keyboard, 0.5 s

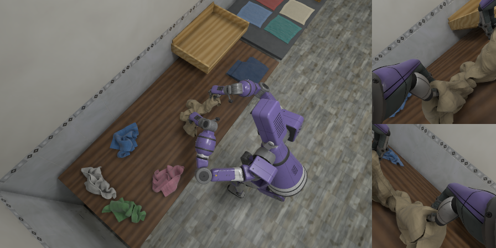R 216 1375 829, -18 98 8, -91 -19 38, 2, tips 17 37 124, 22 54 127, 5 54 124, -13 48 122. L 83 1375 641, -13 98 14, 66 19 -73, 0, tips 17 -39 124, 21 -55 127, 4 -52 126, -13 -47 122. Base. Camera 1583, 2 91 41, 100 -2 0

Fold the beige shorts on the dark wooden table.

R> d2 r94 w11 i5 e3 j11 x2 L> a11 r94 w5 i9 j8 x1
